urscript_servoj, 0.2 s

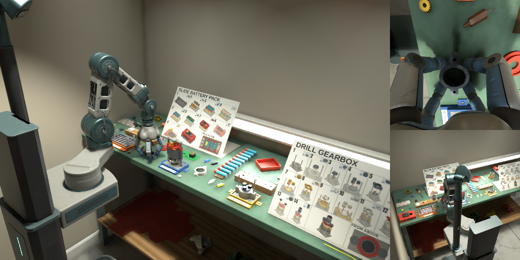R joints -29 40 5 140 0 35 36, 453 32 22, 0 0 -100, 69 -73 0, 51, tips 0 -35 157, 34 0 157, 0 34 157, -36 0 157. Torso joints 577. Base. Camera -507 -1015 791, 72 56 -41, 62 -78 1
servoj([-0.5012, 0.6947, 0.0801, 2.4455, -0.0022, 0.6167, 0.6208])
rq_move(175)
set_thumb([0.000, -0.035, 0.157])
set_index([0.034, 0.000, 0.157])
set_middle([0.000, 0.034, 0.157])
set_ring([-0.036, 0.000, 0.157])
set_torso([0.577])
set_base([0.000, 0.000, 0.0000])

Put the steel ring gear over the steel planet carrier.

servoj([-0.5019, 0.6955, 0.0479, 2.4371, -0.0023, 0.6576, 0.6207])
rq_move(198)
set_thumb([0.000, -0.025, 0.154])
set_index([0.019, 0.000, 0.151])
set_middle([0.000, 0.019, 0.152])
set_ring([-0.021, 0.000, 0.152])
set_base([0.000, 0.000, -0.0006])
